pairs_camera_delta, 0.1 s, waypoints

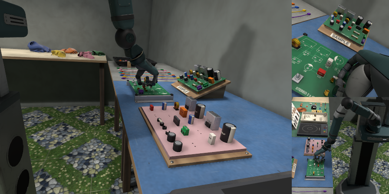R 0 -44 747, -17 82 54, 97 6 22, 0, tips 17 37 106, 19 53 108, 6 43 67. Base. Camera 1044, 8 -94 -33

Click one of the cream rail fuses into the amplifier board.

position x=+0 y=+5 z=+1 rotation rx=+0.0 ry=+0.1 rz=-0.1 thumb thumb_x=+0 thumb_y=+2 thumb_z=-1 index index_x=+0 index_y=-2 index_z=-1 middle middle_x=+0 middle_y=+0 middle_z=+0 | base forward=+0 left=+0 turn_left=+0.0
